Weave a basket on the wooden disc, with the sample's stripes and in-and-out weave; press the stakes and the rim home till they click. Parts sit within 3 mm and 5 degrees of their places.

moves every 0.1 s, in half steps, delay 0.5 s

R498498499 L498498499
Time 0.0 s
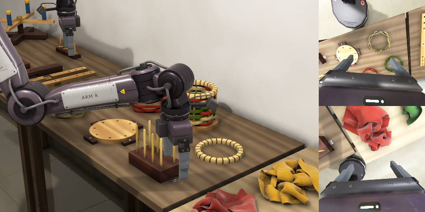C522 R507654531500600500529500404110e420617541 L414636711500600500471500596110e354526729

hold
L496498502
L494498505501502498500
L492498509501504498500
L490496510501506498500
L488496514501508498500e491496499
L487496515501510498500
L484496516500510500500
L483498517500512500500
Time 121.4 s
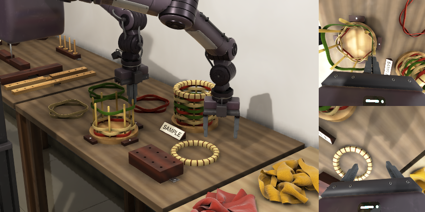C522 R545687638500600500599500488084e508571591 L472678679500600501581500558002e423575720

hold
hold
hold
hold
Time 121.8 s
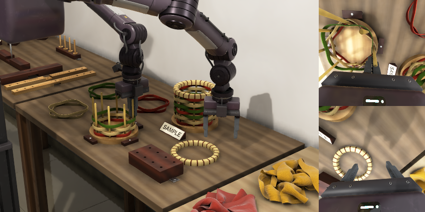C522 R545687638500600500599500488084e508571591 L472687679500600500581500558002e422579718

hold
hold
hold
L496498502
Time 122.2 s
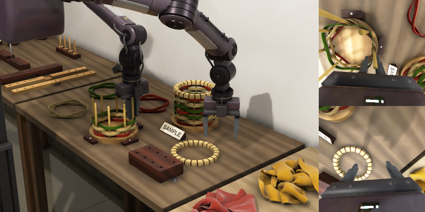C522 R545687638500600500599500488084e508571591 L472688679500600500581500558019e422579718

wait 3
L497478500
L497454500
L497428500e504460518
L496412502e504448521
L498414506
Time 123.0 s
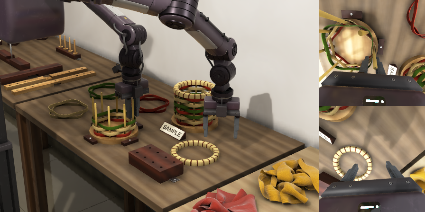C522 R545687638500600500599500488084e508571591 L472688679500600500581500558019e422579718

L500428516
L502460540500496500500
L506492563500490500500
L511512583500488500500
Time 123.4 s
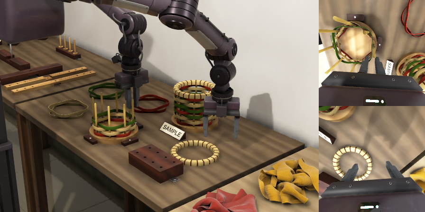C522 R545687638500600500599500488084e508572591 L472673679501600500581499558019e422570723

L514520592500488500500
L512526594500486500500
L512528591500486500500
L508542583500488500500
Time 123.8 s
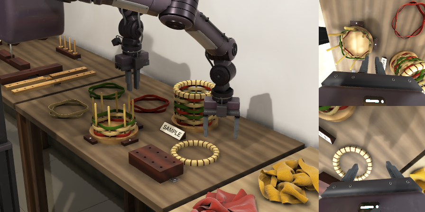C522 R545687638500600500599500488084e508572591 L474664687501600500579499561019e419565728

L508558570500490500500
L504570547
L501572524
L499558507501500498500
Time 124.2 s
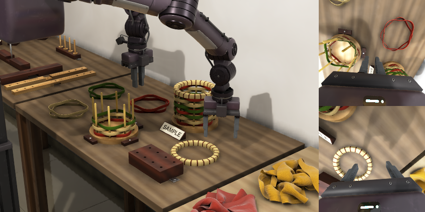C522 R545687638500600500599500488084e508571591 L477669708500600500572500569019e415567731

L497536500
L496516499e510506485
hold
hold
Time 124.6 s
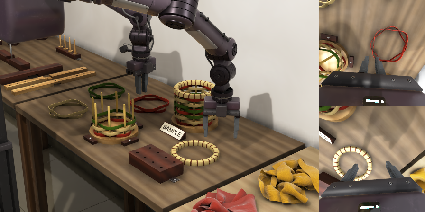C522 R545687638500600500599500488084e508571591 L479684719499600500569501572019e416575727

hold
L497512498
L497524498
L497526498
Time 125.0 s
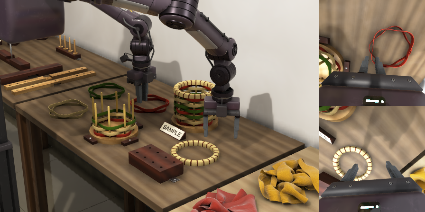C522 R545687638500600500599500488084e508571591 L479690719500600500569500572019e418577724

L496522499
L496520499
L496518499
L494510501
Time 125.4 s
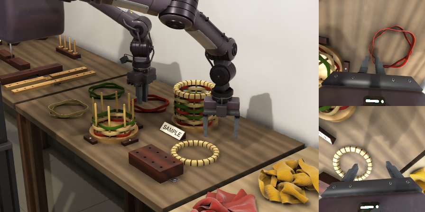C522 R545687638500600500599500488084e508571591 L479692719500600500569500572019e418579723

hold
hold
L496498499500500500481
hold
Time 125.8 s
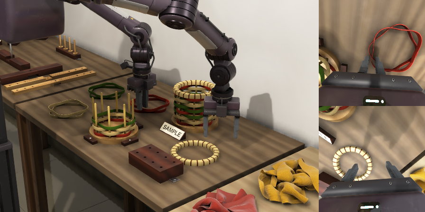C522 R545687638500600500599500488084e508571591 L479698719500600500569500572019e419582719

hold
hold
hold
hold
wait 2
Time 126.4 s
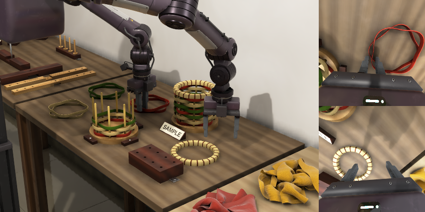C522 R545687638500600500599500488084e508571591 L479698719500600500569500572013e419583719

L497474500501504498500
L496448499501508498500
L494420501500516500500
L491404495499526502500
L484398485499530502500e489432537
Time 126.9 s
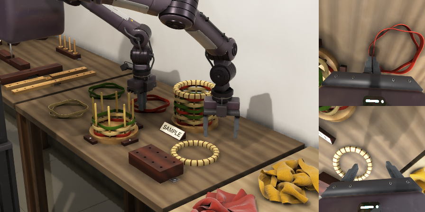C522 R545687638500600500599500488084e508571591 L479698719500600500569500572002e419583719

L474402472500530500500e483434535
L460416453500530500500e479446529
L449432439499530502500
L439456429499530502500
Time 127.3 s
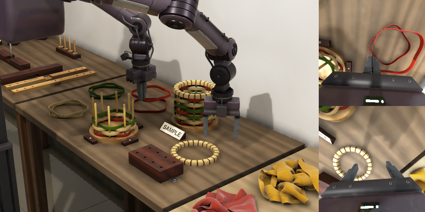C522 R545687638500600500599500488084e508571591 L479682718500600500578499563002e416572728

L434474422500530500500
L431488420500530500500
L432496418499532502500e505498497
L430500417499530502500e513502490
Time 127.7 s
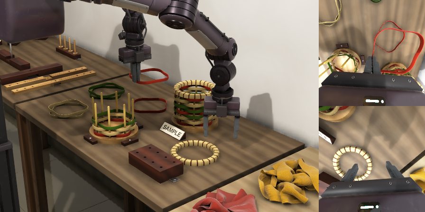C522 R545687638500600500599500488084e508571591 L471663709500600500590499543002e411559736

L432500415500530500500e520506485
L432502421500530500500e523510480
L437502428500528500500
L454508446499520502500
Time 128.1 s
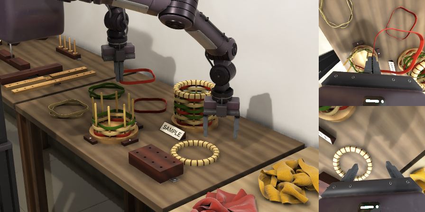C522 R545687638500600500599500488084e508571591 L456660691500600500598499520002e409558737

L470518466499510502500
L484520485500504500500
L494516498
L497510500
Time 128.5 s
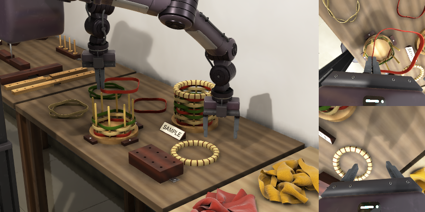C522 R545687638500600500599500488084e508571591 L442660673501600500600499498002e414560733

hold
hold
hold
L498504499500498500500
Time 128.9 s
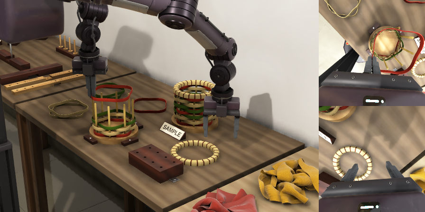C522 R545687638500600500599500488084e508571592 L439664669500600500600500493002e416563731

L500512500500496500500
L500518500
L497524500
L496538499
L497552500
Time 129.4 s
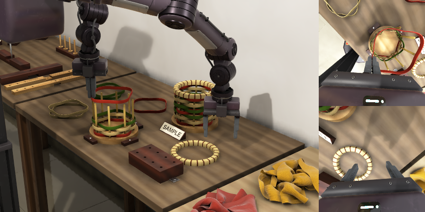C522 R545687638500600500599500488084e508571591 L439665669500600500600500493002e416564731

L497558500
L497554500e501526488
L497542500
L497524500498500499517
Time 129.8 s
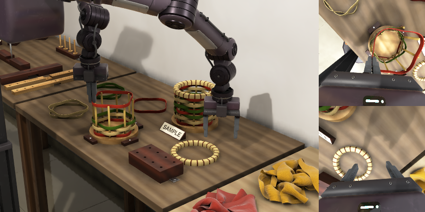C522 R545687638500600500599500488084e508571591 L439671669500600500600500495002e416568730

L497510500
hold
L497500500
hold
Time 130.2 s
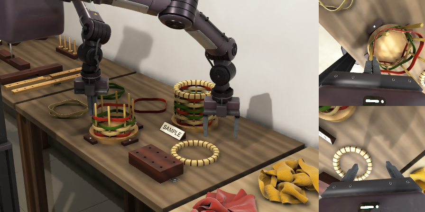C522 R545687638500600500599500488084e508571591 L439683669500600500600500495002e416574727

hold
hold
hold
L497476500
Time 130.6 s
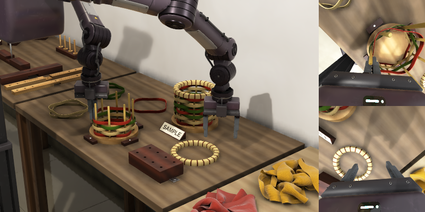C522 R545687638500600500599500488084e508571591 L439685669500600500600500495016e416575727

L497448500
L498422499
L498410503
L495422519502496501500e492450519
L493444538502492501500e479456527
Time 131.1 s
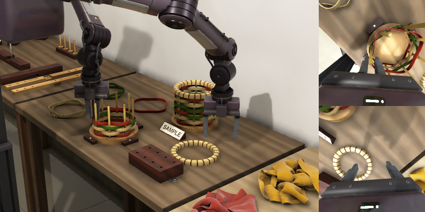C522 R545687638500600500599500488084e508571591 L439683669500600500600500494019e416574728

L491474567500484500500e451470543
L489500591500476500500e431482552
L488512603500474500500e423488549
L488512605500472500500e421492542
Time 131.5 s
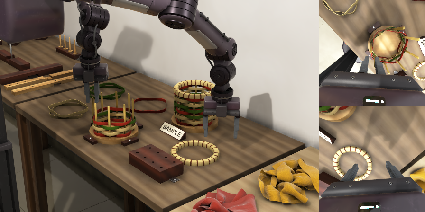C522 R545687638500600500599500488084e508571591 L439665670500600500600500496019e415564732

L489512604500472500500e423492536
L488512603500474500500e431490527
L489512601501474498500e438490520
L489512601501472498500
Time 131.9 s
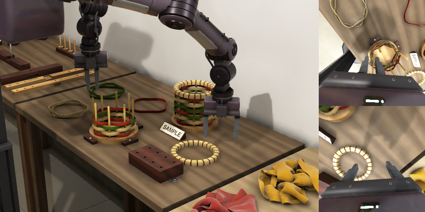C522 R545687638500600500599500488084e508571592 L437664689500600500599500512019e401559742

L488512603500472500500
L489512604500472500500
L489512604500472500500
L489514601500474500500
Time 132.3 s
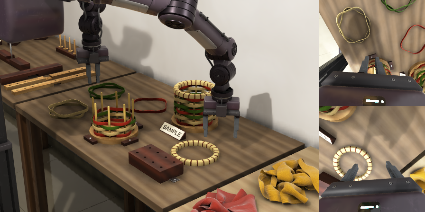C522 R545687638500600500599500488084e508571591 L435666712500600500595500532019e384557749

L491526595501474498500e500508500
L491542585503476500500
L494562559502486501500
L495576529500496500500
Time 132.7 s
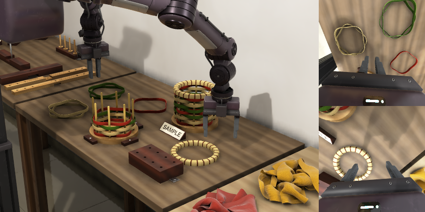C522 R545687638500600500599500488084e508571591 L433669735500600500585500552019e374557751

L497564510
L499540502
L498516499
hold
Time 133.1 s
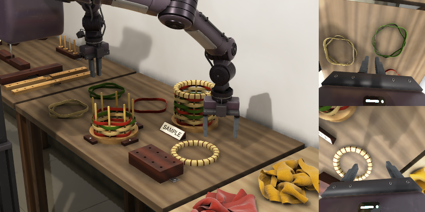C522 R545687638500600500599500488084e508572591 L432679754500600500576500565019e375561750

hold
hold
hold
L500500497
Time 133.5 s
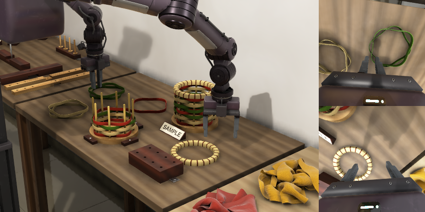C522 R545687638500600500599500488084e508572591 L431689755500600500576500565019e378567749

hold
L500498497
hold
hold
L496512499
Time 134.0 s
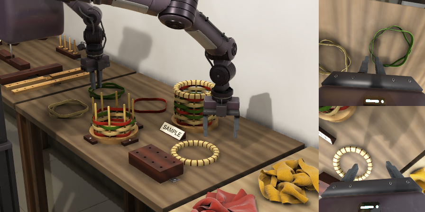C522 R545687638500600500599500488084e508572591 L431689755500600500576500565019e378567749

L496526499
L496528499
L498524499
L498520499
L498518499
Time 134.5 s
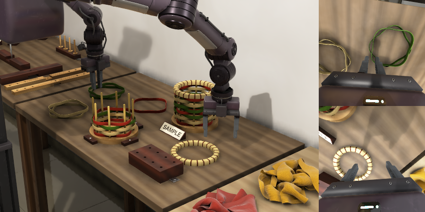C522 R545687638500600500599500488084e508572591 L431690755500600500576500565019e379567749

L498510499
hold
hold
L498498499500502500481
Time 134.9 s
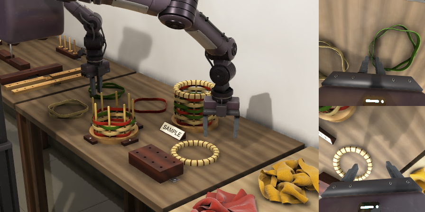C522 R545687638500600500599500488084e508572591 L431696755500600500576500565019e381571747

hold
hold
hold
hold
hold
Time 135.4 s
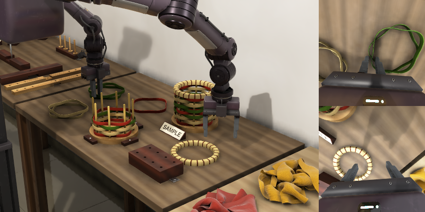C522 R545687638500600500599500488084e508572591 L431698755500600500576500565019e381572747

hold
hold
hold
hold
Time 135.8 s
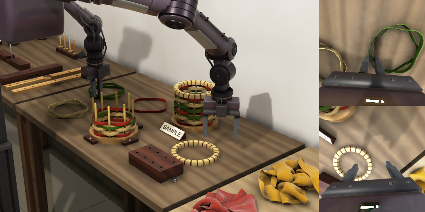C522 R545687638500600500599500488084e508572591 L431698755500600500576500564003e381572747

L497476498
L497448498e490466510
L500422497e484452513
L498406493e472448513
L501400480500498500500e469450511
L504402465e474456507
